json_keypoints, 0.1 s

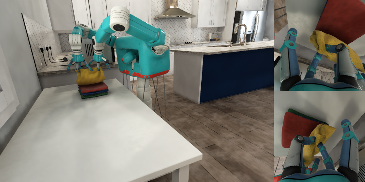R 463 -124 190, -6 -35 -94, -51 -80 33, 2, tips 0 -19 120, 75 0 122, 0 -3 121, -83 0 119. L 331 -95 188, -9 -48 -87, 48 75 -45, 2, tips 0 22 121, 76 0 122, 0 7 120, -75 0 122. Base. Camera 762 999 374, -54 -78 -32, -81 58 -6
{"right": {"points": [470.9, -82.3, 301.8, 469.0, -115.1, 185.9, 457.7, -132.8, 193.2], "thumb": [0.0, -18.5, 120.3], "index": [75.1, 0.0, 122.0], "middle": [0.0, -2.9, 121.0], "ring": [-83.0, 0.0, 118.8]}, "left": {"points": [341.1, -37.8, 292.5, 336.1, -86.6, 182.5, 325.3, -103.4, 192.7], "thumb": [0.0, 22.5, 121.4], "index": [75.8, 0.0, 121.8], "middle": [0.0, 6.7, 119.6], "ring": [-75.5, 0.0, 121.7]}, "base": [0.0, 0.0, 0.000]}

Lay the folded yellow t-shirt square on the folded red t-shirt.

{"right": {"points": [473.5, -71.8, 292.9, 470.5, -106.8, 177.7, 460.3, -122.6, 184.5], "thumb": [0.0, 7.5, 102.7], "index": [75.0, 0.0, 121.4], "middle": [0.0, -36.7, 80.6], "ring": [-84.7, 0.0, 117.0]}, "left": {"points": [342.8, -29.6, 284.8, 337.7, -78.0, 174.7, 328.0, -93.1, 183.6], "thumb": [0.0, -5.6, 103.4], "middle": [0.0, 38.8, 81.6], "ring": [-75.5, 0.0, 121.6]}, "base": [-0.1, 0.0, 0.000]}
